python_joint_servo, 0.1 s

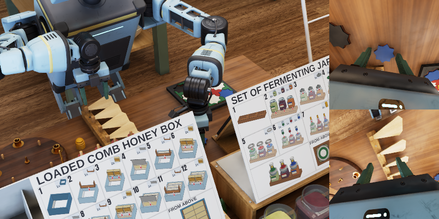R joints 142 37 -98 132 -74 83 100, 354 -124 131, 0 -1 -100, 14 99 -1, 64. L joints 117 20 -92 70 87 -86 -60, 616 123 18, 1 1 -100, -94 35 0, 69. Torso joints 359. Base. Camera 1684 -549 1132, -70 36 -62, 50 86 -6
right.servo_j([2.479, 0.649, -1.714, 2.297, -1.283, 1.446, 1.744])
right.gripper.move(0.064)
left.servo_j([2.043, 0.343, -1.608, 1.215, 1.525, -1.504, -1.052])
left.gripper.move(0.069)
torso.move(0.359)
base.move(0.000, 0.000, 0.000)

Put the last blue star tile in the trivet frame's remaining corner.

left.servo_j([2.043, 0.344, -1.608, 1.218, 1.525, -1.505, -1.050])
left.gripper.move(0.056)
